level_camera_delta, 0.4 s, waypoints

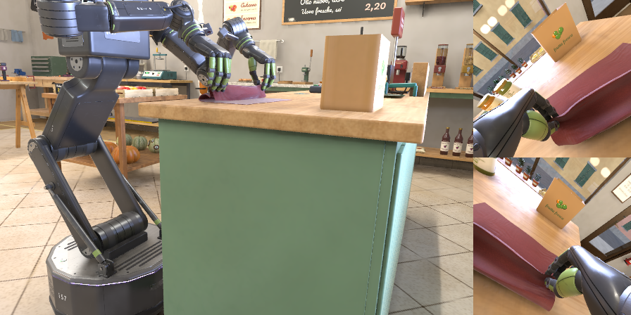R -48 28 956, 7 100 -3, 85 -8 -53, 0, tips 16 40 124, 22 54 125, 4 52 125, -13 47 122, -28 49 110. L 82 29 1158, 7 100 -3, -85 8 52, 0, tips 15 -39 124, 21 -54 126, 4 -53 124, -13 -48 122, -28 -50 110. Camera 948, 1 23 97, 100 -2 0

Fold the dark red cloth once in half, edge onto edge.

R499518501504500507500t500509497i499493497m500498499l500500500 L499518500504500506500t501489496i499508497m500501500l500499500
